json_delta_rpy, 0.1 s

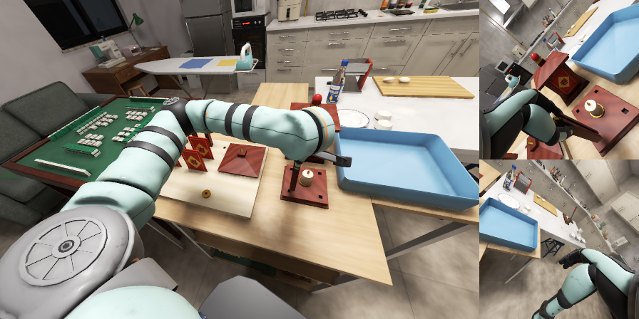R 379 -323 359, 0 0 -100, 92 -40 0, 81, tips 13 -10 103, 18 89 104, 3 90 105. L 482 100 178, 0 0 -100, -96 -26 0, 7, tips 14 -24 104, 15 -48 106, 5 -38 53. Base. Head 33 38. Camera 166 46 527, 53 43 -73, 53 -84 -11

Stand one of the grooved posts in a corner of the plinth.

{"left": {"position": {"x": 0.4, "y": 1.4, "z": 0.0}, "grip": 0.00}}
